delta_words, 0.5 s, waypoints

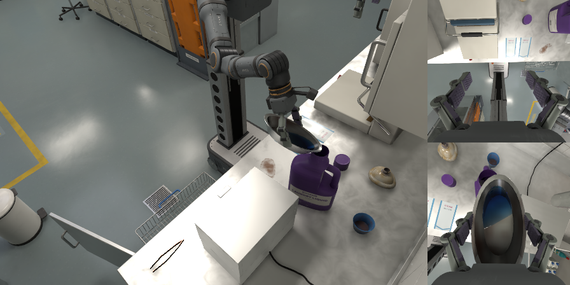R 164 714 634, 25 91 -34, -48 -19 -86, 93. L 444 523 988, 0 100 1, -71 0 -70, 106. Camera 1926, -8 75 66, 99 11 0

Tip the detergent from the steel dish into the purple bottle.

R right 3 up 6 near 9 tipnear 1 ccw 7 tipleft 11 close 10 L away 1
